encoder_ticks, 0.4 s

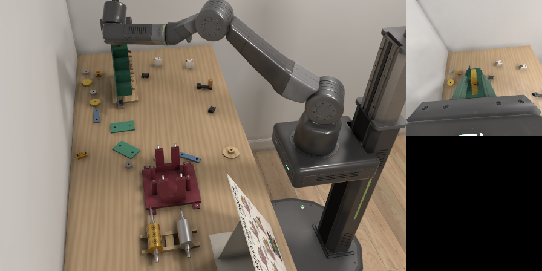R joints 26 66 32 -44 66 77, 696 -520 273, 0 -71 -71, -100 0 0, 32. Torso joints 487. Base. Camera 655 1004 1097, -14 -73 -67, -98 18 2
2344,2797,2418,1545,2794,2925,32,487,0,0,2048

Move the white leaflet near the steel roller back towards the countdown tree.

2320,2745,2475,1539,2811,2944,32,488,0,0,2048
